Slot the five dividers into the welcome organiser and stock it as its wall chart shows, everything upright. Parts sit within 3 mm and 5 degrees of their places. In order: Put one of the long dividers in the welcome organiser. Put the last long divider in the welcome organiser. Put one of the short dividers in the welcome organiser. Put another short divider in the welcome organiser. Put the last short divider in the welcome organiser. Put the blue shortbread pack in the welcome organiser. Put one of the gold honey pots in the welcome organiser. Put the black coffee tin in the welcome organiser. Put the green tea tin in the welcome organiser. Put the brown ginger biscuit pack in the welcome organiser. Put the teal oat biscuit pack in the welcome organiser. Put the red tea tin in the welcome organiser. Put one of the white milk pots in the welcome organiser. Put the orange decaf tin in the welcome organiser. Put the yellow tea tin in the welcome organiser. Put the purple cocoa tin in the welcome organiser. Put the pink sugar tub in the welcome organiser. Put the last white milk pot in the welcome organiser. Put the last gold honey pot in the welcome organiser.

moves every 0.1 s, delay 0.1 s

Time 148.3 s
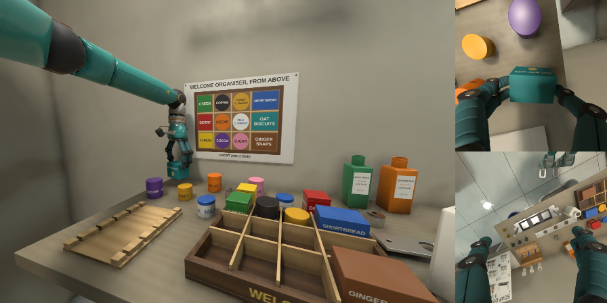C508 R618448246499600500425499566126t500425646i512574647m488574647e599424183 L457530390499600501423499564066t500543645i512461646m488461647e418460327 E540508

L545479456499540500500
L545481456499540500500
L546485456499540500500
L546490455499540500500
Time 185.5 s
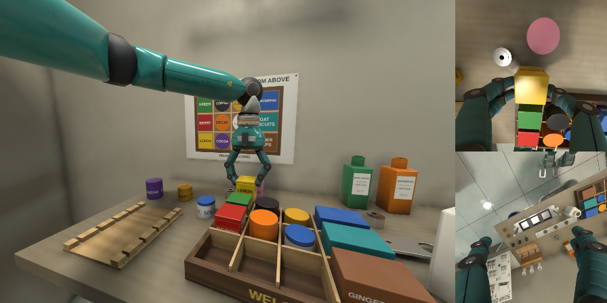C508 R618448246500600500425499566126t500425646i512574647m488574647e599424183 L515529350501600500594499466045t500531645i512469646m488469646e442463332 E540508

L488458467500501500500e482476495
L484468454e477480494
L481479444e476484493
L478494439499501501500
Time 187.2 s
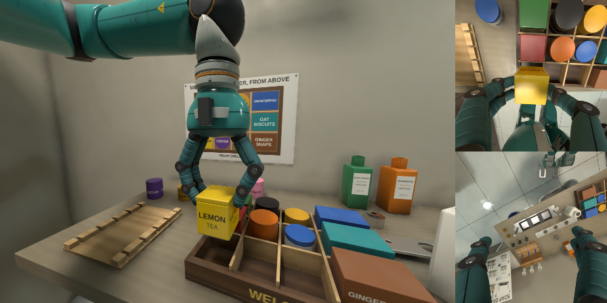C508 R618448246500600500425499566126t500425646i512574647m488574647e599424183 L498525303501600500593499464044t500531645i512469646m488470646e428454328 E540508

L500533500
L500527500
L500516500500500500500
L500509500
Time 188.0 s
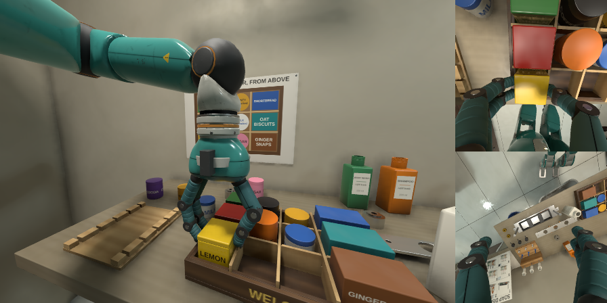C508 R618448246500600500425499566126t500425646i512574647m488574647e599424183 L498539303500600500593500464044t500531645i512470646m488470646e431461330 E540508

Lt500490498i500508499m500508499
Lt500499500i500501500m500501500
Lt500501500i500498500m500498500
Lt500502500i500497500m500497500
Lt500503500i500496500m500496500
Lt500508500i500493500m500493500
hold
Li500495500m500495500
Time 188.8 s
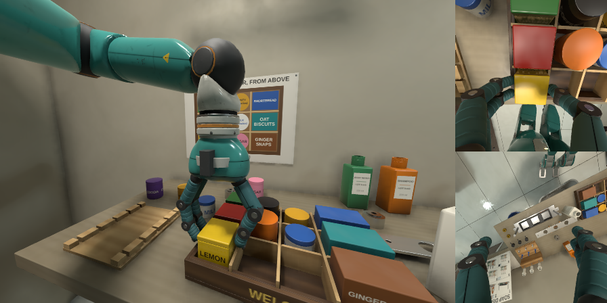C508 R618448246499600500425499566126t500425646i512574647m488574647e599424183 L498539303500600500593499464054t500536645i512465647m488465646e430461330 E540508

hold
hold
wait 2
L500494500
L499487500
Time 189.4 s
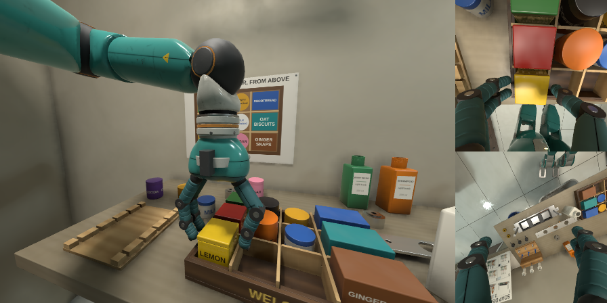C508 R618448246500600500425499566126t500425646i512574647m488574647e599424183 L498539303500600499593499464064t500541645i512460647m488460646e430461330 E540508

L496478504500497500500
L492473510500493500500
L485477519500487500500
L477486527500481500500
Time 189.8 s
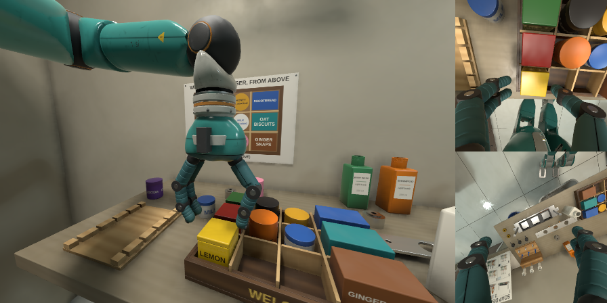C508 R618448246499600500425499566126t500425646i512574647m488574647e599424183 L495529306501600500596499471064t500541645i512460647m488460646e423456328 E540508

L469494535500474500500
L464498541500470500500
L462500544500468501500
L461500545500468501500
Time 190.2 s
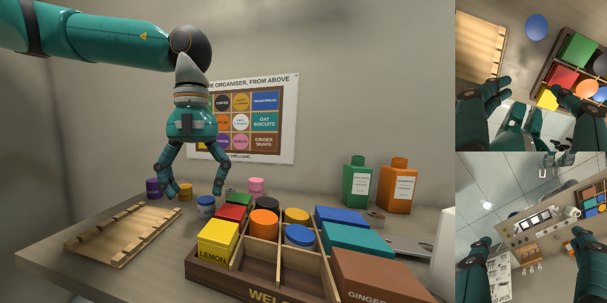C508 R618448246499600500425499566126t500425646i512574647m488574647e599424183 L482526322501600500600499510064t500541645i512460647m488460646e406454320 E540508

L461500545500468501500
L461500545501468500500
L461500544501467500500
L461500544501468501500
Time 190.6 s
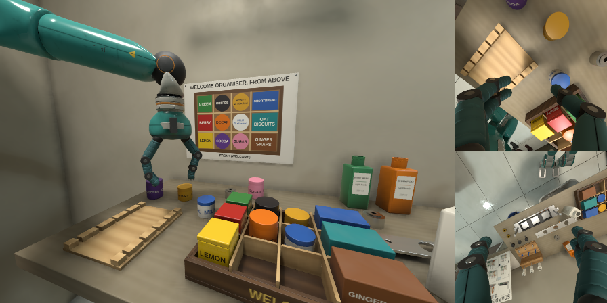C508 R618448246499600500425499566126t500425646i512574647m488574647e599424183 L465527341501600500584499555064t500541645i512460647m488460646e396453313 E540508

L462500545500468501500
L463500544500469501500
L467500538501473501500
L474500530501478500500
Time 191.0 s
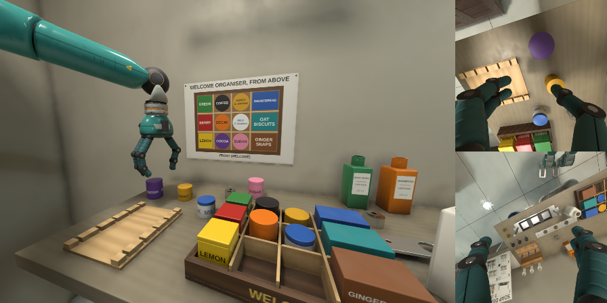C508 R618448246499600500425499566126t500425646i512574647m488574647e599424183 L449526360500600499550501587064t500541645i512460647m488460646e394453312 E540508

L482500521501484500500
L489500513501490501500
L495500506
L499500502500499500500
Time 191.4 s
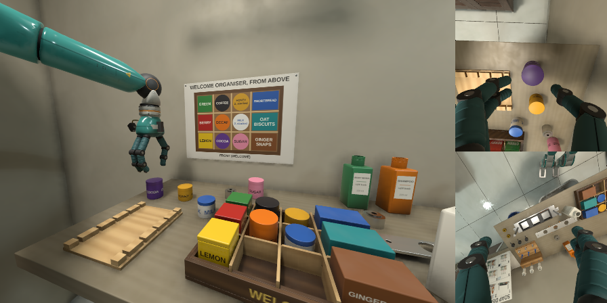C508 R618448246500600500425499566126t500425646i512574647m488574647e599424183 L442526368500600500530500595064t500541645i512460647m488460646e395454312 E540508

hold
hold
L500511499
L500521499
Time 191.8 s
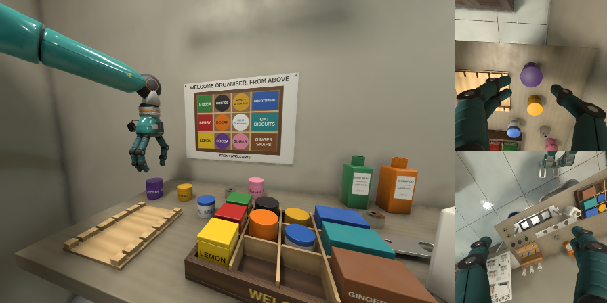C508 R618448246500600500425499566126t500425646i512574647m488574647e599424183 L442527368500600500530500595064t500541645i512460647m488460646e395454312 E540508

L500524500
L500521500
L500516500
L500511500
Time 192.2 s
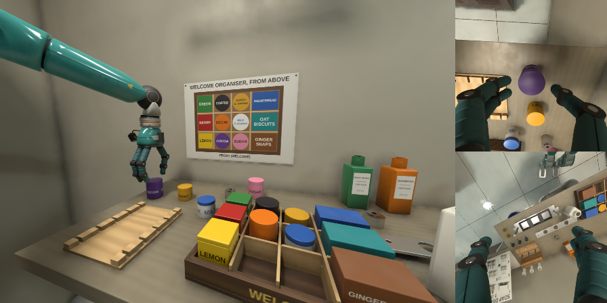C508 R618448246500600500425499566126t500425646i512574647m488574647e599424183 L442536368500600500530500595064t500541645i512460647m488460646e396456314 E540508

L500507500
L500504500
hold
hold
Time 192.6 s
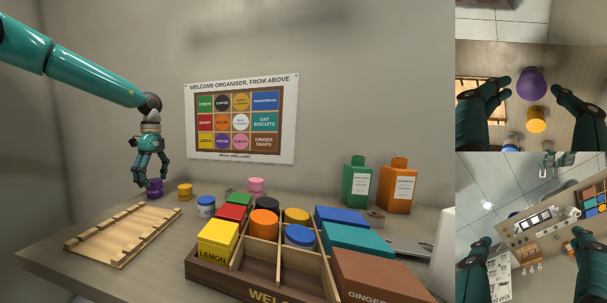C508 R618448246500600500425499566126t500425646i512574647m488574647e599424183 L442539368500600500530500595064t500541645i512460647m488460646e396457314 E540508

hold
Lt500495500i500505500m500505500
hold
Lt500495500i500505500m500505500
Lt500495500i500505500m500505500
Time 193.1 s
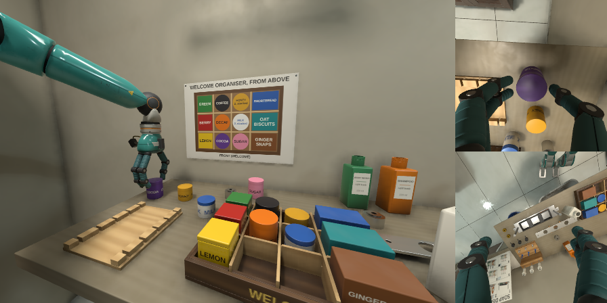C508 R618448246500600500425499566126t500425646i512574647m488574647e599424183 L442539368500600500530500595056t500537645i512464647m488464646e396457314 E540508

Lt500495500i500505500m500505500
Lt500495500i500505500m500505500
Lt500495500i500505500m500505500
Lt500495500i500505500m500505500
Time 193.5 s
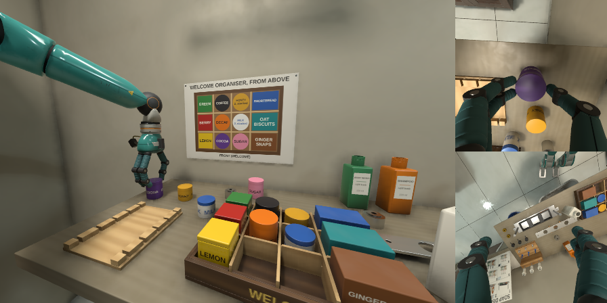C508 R618448246500600500425499566126t500425646i512574647m488574647e599424183 L442539368500600500530500595045t500532646i512470647m488470647e396457314 E540508

Lt500500499i500501500m500505500
Lt500493498i500505499m500505499
Lt500485496i500511497m500510497
Lt500478494i500515496m500514496
L500497500t500480494
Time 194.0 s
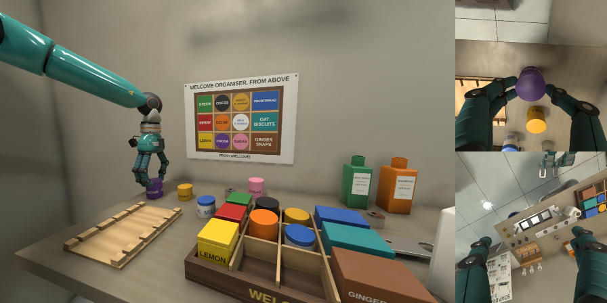C508 R618448246500600500425499566126t500425646i512574647m488574647e599424183 L442539368500600500530500595042t500530645i512471646m488472646e396457314 E540508

L500491500t500480494i500516496m500515496
L502481498
L505469496500499500500
L511464490500497500500
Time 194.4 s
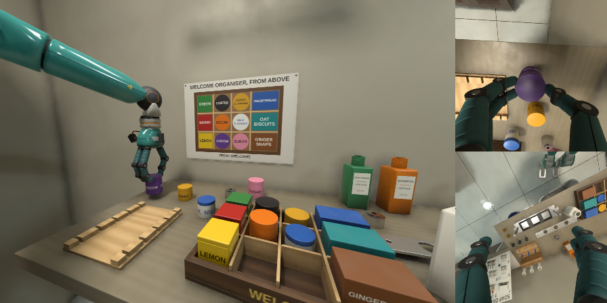C508 R618448246500600500425499566126t500425646i512574647m488574647e599424183 L443531367500600500530500595041t500529645i512471646m488472646e395455313 E540508

L519466482500495500500
L528476472500494500500
L536487465500492500500
L540495460500490500500
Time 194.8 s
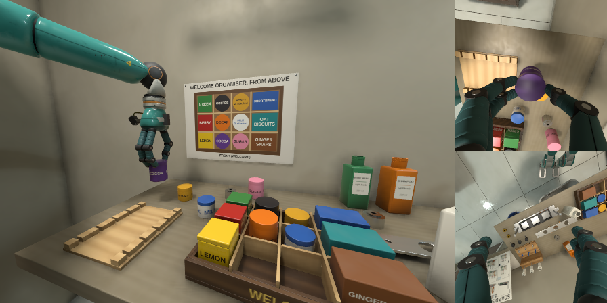C508 R618448246500600500425499566126t500425646i512574647m488574647e599424183 L454521356500600501521499598041t500529645i512471646m488472646e394453312 E540508

L542499458499489500500
L543500457499489500500
L543500458500490500500e521502515
L543500458500490500500e525502516
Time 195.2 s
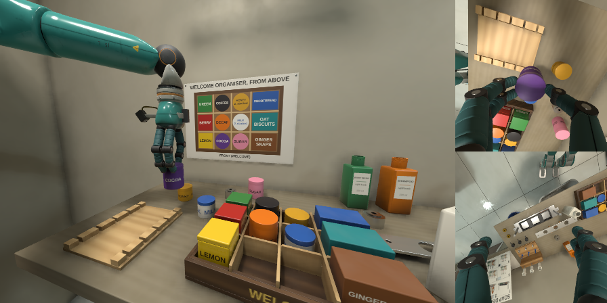C508 R618448246500600500425500566126t500425646i512574647m488574647e599424183 L472520338500600501506499600041t500529645i512471646m488472646e401454317 E540508

L543500457500489500500e529501519
L542501457499489500500
L543500458499489499500
L543500458500489499500
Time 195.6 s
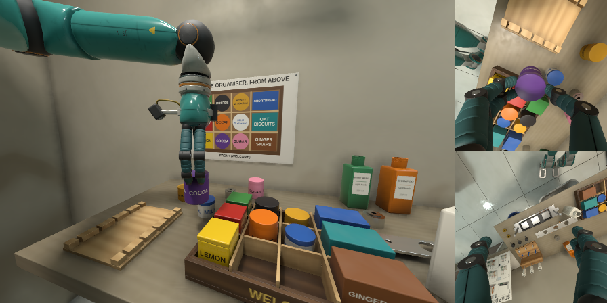C508 R618448246500600500425499566126t500425646i512574647m488574647e599424183 L490520319500600500490500599041t500529645i512471646m488472646e416455325 E540508

L542500458500489500500
L539500461500490500500
L534500466499491499500
L526500474499493499500e535498503
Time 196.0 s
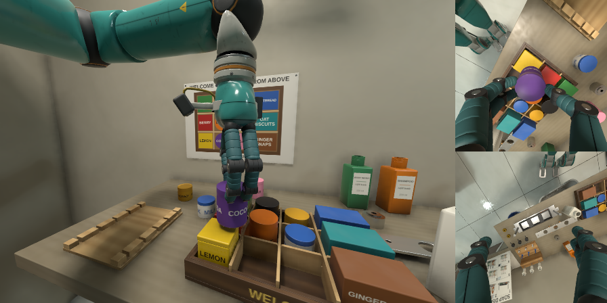C508 R618448246500600500425499566126t500425646i512574647m488574647e599424183 L505521304499600501477499597041t500529645i512471646m488472646e433457330 E540508

L516500484
L508500491500498500500
hold
L501500500
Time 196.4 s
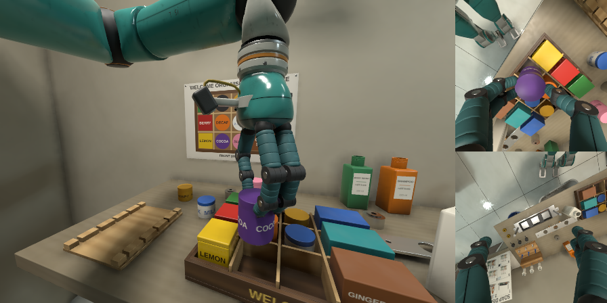C508 R618448246499600500425499566126t500425646i512574647m488574647e599424183 L511521298500600501471499596041t500529645i512471646m488472646e445456331 E540508

hold
hold
L501510500
L502522500
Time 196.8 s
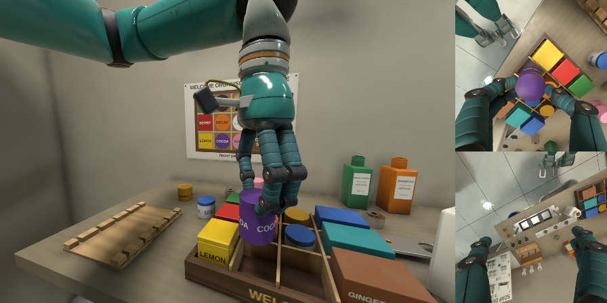C508 R618448246500600500425499566126t500425646i512574647m488574647e599424183 L512521298500600500472500596041t500529645i512471646m488472646e445456331 E540508

L502531500
L501532500
L500525500500500500500
L500516500
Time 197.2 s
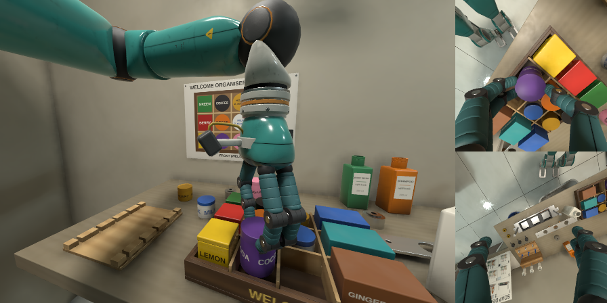C508 R618448246500600500425499566126t500425646i512574647m488574647e599424183 L512535298499600500472500596041t500529645i512471646m488472646e447464332 E540508

L500509500
L500505500
hold
L500501500
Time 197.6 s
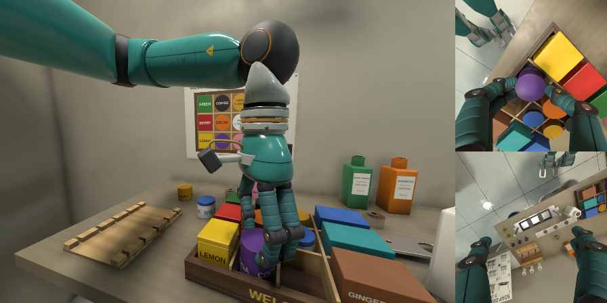C508 R618448246500600500425499566126t500425646i512574647m488574647e599424183 L512537298500600500471500596041t500529645i512471646m488472646e447466332 E540508

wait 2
Lt500490498i500508499m500508499
Lt500499500i500501500m500501500
Lt500501500i500499500m500498500
Lt500502500i500497500m500497500
Lt500503500i500496500m500496500
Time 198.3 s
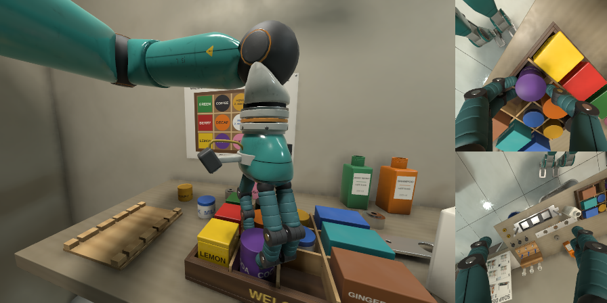C508 R618448246499600500425499566126t500425646i512574647m488574647e599424183 L512537298500600500471500596045t500532645i512469647m488470646e447466332 E540508

Lt500505500i500494500m500494500
Lt500505500i500496500
Lt500503500
hold
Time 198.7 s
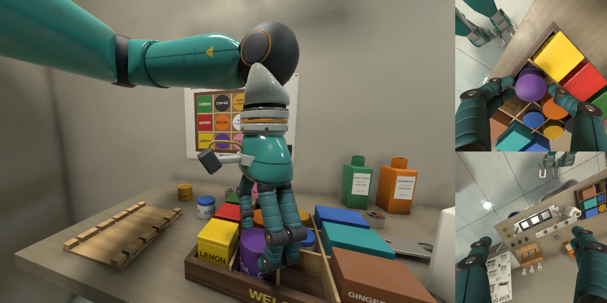C508 R618448246500600500425499566126t500425646i512574647m488574647e599424183 L512537298500600500471500596055t500537645i512465646m488464646e447466332 E540508

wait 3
L500496500
L500490500
L500483502
L501478506
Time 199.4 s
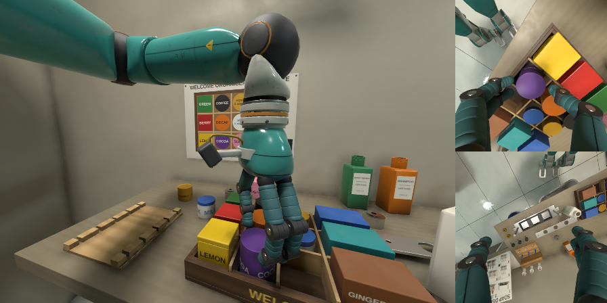C508 R618448246500600500425499566126t500425646i512574647m488574647e599424183 L512533298500600500472500596055t500537645i512465646m488464646e446464332 E540508

L503481517
L505487529500501500500
L507494542500502500500e492496499
L509498551500502500500
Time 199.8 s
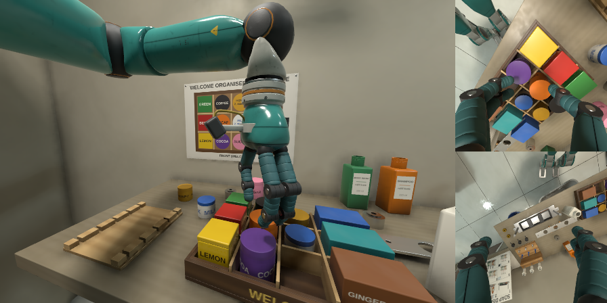C508 R618448246500600500425499566126t500425646i512574647m488574647e599424183 L514527310500600500473500596055t500537645i512465646m488464646e443461332 E540508

L510499557
L511500559500502500500
L511500560
L510501560501502500500
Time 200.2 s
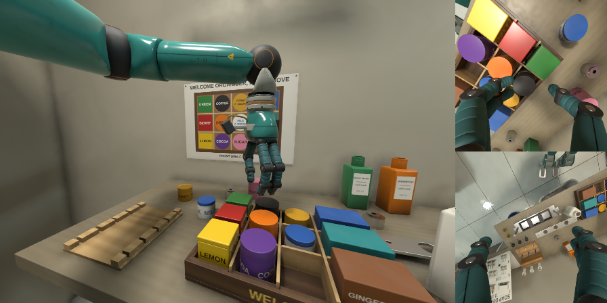C508 R618448246500600500425499566126t500425646i512574647m488574647e599424183 L519527334500600499475501597055t500537645i512465646m488464646e445463332 E540508

L511501560501502500500
L511500559501502500500
L509500552
L508500542501501499500
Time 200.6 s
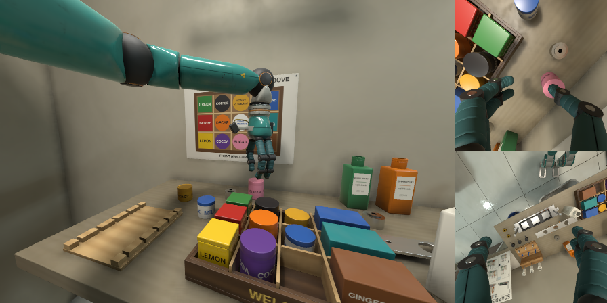C508 R618448246500600500425500566126t500425646i512574647m488574647e599424183 L523527359500600499477501597055t500537645i512465646m488464646e454466332 E540508

L506500529
L504500518501501500500
L502500509
hold
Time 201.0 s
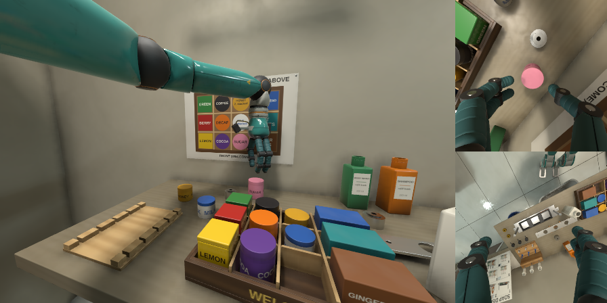C508 R618448246500600500425499566126t500425646i512574647m488574647e599424183 L525527368500600499479501598055t500537645i512465646m488464646e460468331 E540508

hold
hold
L500510499t500504500i500496500m500496500
L500521498
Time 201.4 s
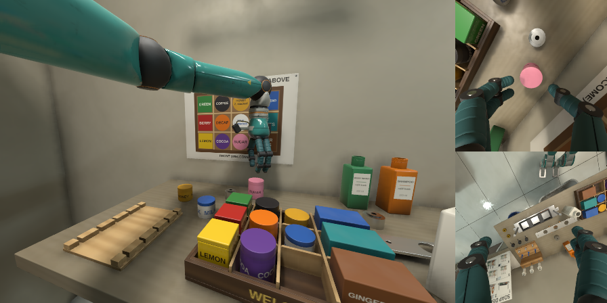C508 R618448246500600500425499566126t500425646i512574647m488574647e599424183 L525529368500600500479500598057t500537645i512464646m488464646e460468331 E540508

L500524498t500504500i500496500
L500520500
L500515500
L500510500
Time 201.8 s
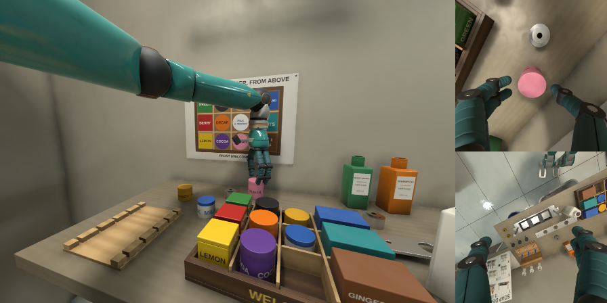C508 R618448246500600500425499566126t500425646i512574647m488574647e599424183 L525538368500600500479500598063t500541645i512460646m488461646e460472331 E540508

L500506500
L500504500
hold
hold
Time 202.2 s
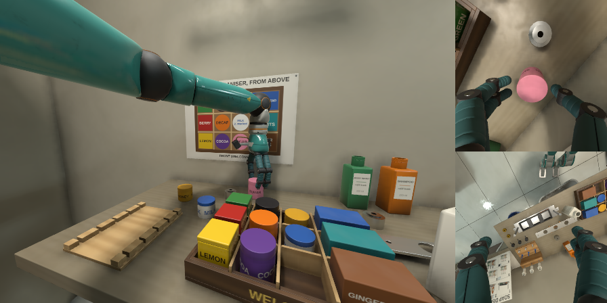C508 R618448246500600500425499566126t500425646i512574647m488574647e599424183 L525540367500600500479500598064t500541645i512460646m488461646e460473331 E540508

hold
Lt500495500i500505500m500505500
hold
Lt500495500i500505500m500505500
Lt500495500i500505500m500505500
Lt500495500i500505500m500505500
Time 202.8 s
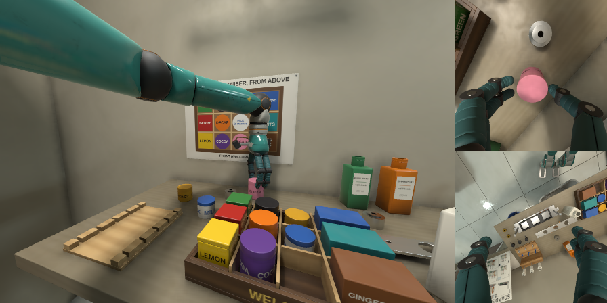C508 R618448246500600500425499566126t500425646i512574647m488574647e599424183 L525539367500600500479500598053t500536646i512465647m488466646e460473331 E540508

Lt500495500i500505500m500505500
Lt500495500i500505500m500505500
Lt500495500i500505500m500505500
Lt500500499i500505500m500500501
Lt500493498i500505499m500505499
Lt500485496i500510497m500511497
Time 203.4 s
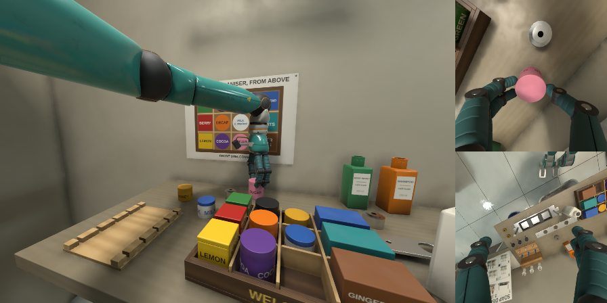C508 R618448246500600500425499566126t500425646i512574647m488574647e599424183 L525539367500600500479500598044t500532646i512471647m488470647e460473331 E540508

Lt500478494i500514496m500516496
L500498500
L500494500i500515496
L500486497500501500500m500516496
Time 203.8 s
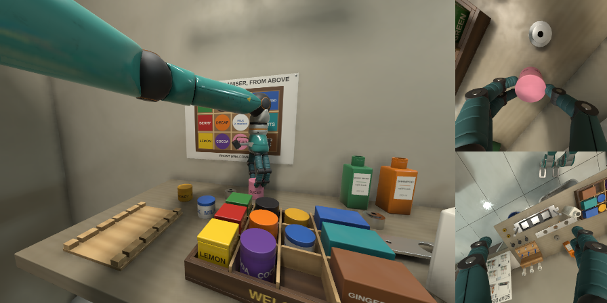C508 R618448246500600500425499566126t500425646i512574647m488574647e599424183 L525539368500600500479500598041t500529645i512471646m488471647e460473331 E540508

L500478493500503500500
L501472484500507500500
L501469472500511500500
L501472459500517500500e484480501
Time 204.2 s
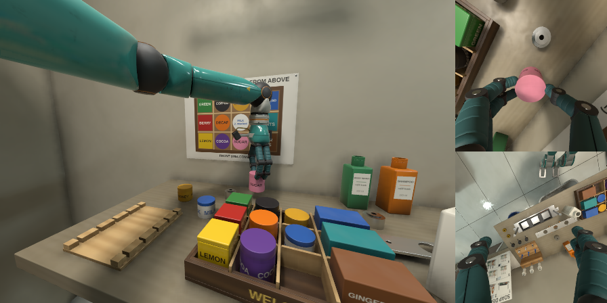C508 R618448246500600500425499566126t500425646i512574647m488574647e599424183 L525531364500600500484500599041t500530645i512472646m488471647e458469331 E540508

L501478448500522500500
L501486441499525501500
L502492439499526501500
L502498438499526500500
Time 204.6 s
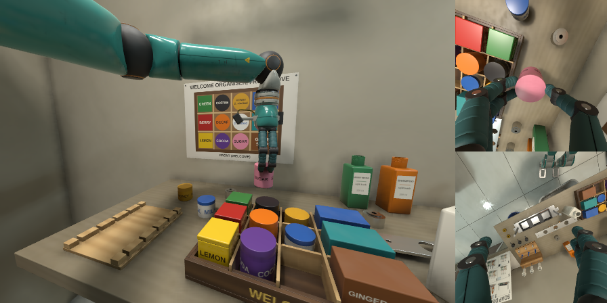C508 R618448246500600500425499566126t500425646i512574647m488574647e599424183 L526520340500600501519499598041t500530645i512472646m488471647e451461331 E540508

L502500438499526500500
L502500438499526500500
L502500438499526500500
L501500443499524500500
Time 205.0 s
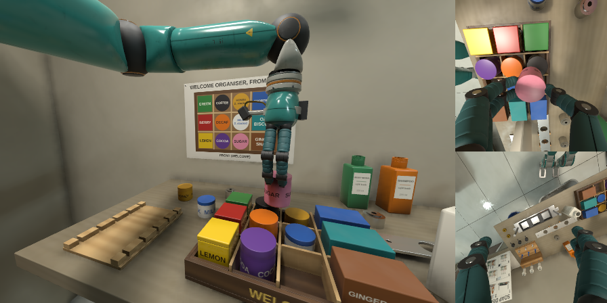C508 R618448246499600500425499566126t500425646i512574647m488574647e599424183 L526520313500600501554499584041t500530645i512472646m488471647e454460331 E540508

L501500450499521501500e519496497
L501500462499516501500
L501500476499511500500
L501500487499506500500
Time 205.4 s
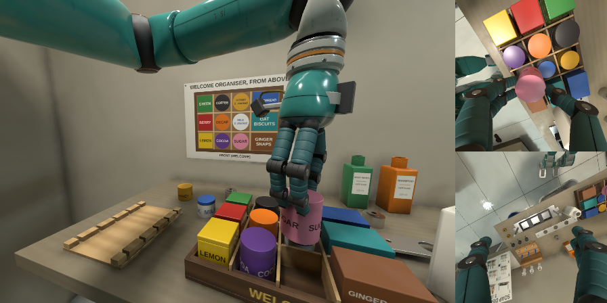C508 R618448246499600500425499566126t500425646i512574647m488574647e599424183 L526520295500600500574500567041t500530645i512472646m488471647e460459330 E540508

L500500495500502500500
L500500499
hold
hold
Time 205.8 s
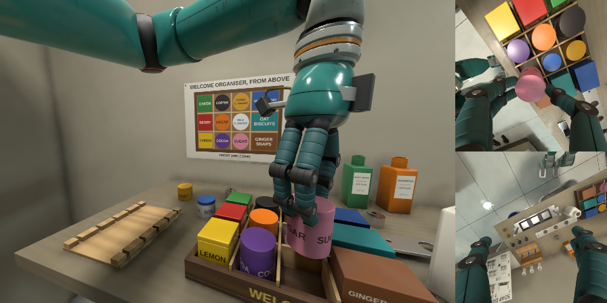C508 R618448246500600500425499566126t500425646i512574647m488574647e599424183 L526520292500600500578500563041t500530645i512472646m488471647e462459330 E540508

hold
L500510500
L500522500
L500532499
L499534500
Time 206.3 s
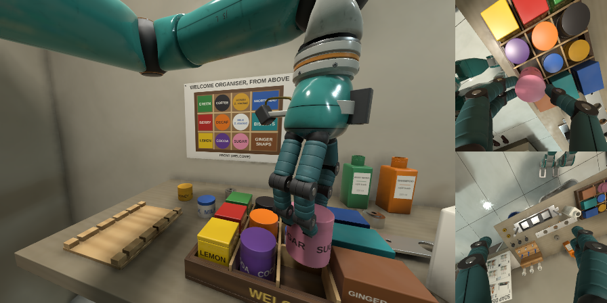C508 R618448246499600500425499566126t500425646i512574647m488574647e599424183 L526527292500600500578500563041t500530645i512472646m488471647e462464330 E540508

L499527500
L500517500
L500509500
L500505500
